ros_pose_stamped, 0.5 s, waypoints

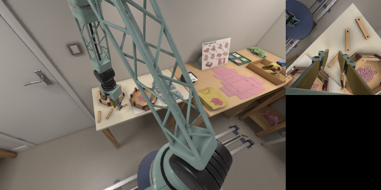R 556 209 88, -1 -2 -100, 77 63 -2, 38. Camera 51 183 807, 59 -23 -78, -36 -93 0
pose: {position: {x: 0.5557, y: 0.2087, z: 0.0882}, orientation: {x: 0.429, y: 0.903, z: -0.010, w: 0.002}}
gripper: {position: 0.0381}

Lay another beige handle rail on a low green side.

pose: {position: {x: 0.5692, y: 0.2864, z: 0.0501}, orientation: {x: 0.340, y: 0.941, z: 0.000, w: 0.000}}
